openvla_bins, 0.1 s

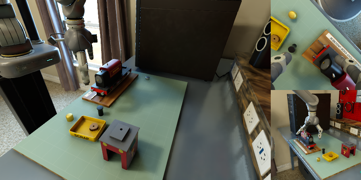R -210 -77 601, -2 82 57, -29 -55 78, 93, tips 0 -65 176, 30 125 157, 0 52 178, -30 125 157. Base. Camera 456, 2 -83 -55

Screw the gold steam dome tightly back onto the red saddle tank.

120 140 118 127 149 142 126 128 130 128 128 128 128 128 125 128 128 128 128 128 128 128
